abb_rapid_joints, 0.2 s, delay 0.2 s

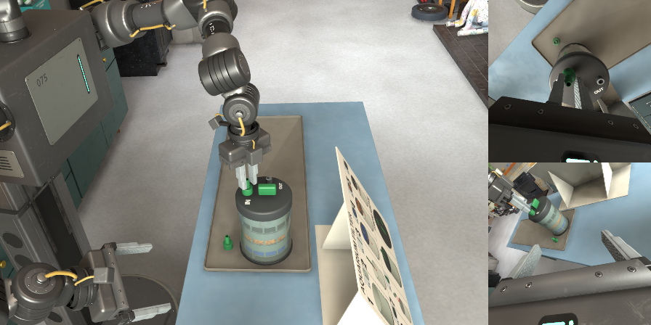R joints -8 66 12 131 -49 1 -83, 447 -322 239, 57 66 -49, 55 -75 -37, 110. L joints 107 -5 -113 77 -70 22 -48, 548 -5 222, 0 1 -100, 65 76 0, 19. Torso joints 783. Camera 779 -793 901, -23 76 -60, 97 24 -6
T_ROB_R: MoveAbsJ [-7.9,65.6,12.3,130.5,-49.4,0.9,-83.4], vmax, fine, tool0;
T_ROB_R: g_MoveTo 110.0;
T_ROB_L: MoveAbsJ [106.8,-5.1,-112.8,76.7,-70.3,21.7,-48.2], vmax, fine, tool0;
T_ROB_L: g_MoveTo 19.3;
Set_torso [782.5];

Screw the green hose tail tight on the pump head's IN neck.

T_ROB_R: MoveAbsJ [-7.8,65.7,12.3,130.6,-49.5,0.9,-83.3], vmax, fine, tool0;
T_ROB_L: MoveAbsJ [106.3,-5.0,-111.8,76.4,-71.3,21.2,3.8], vmax, fine, tool0;
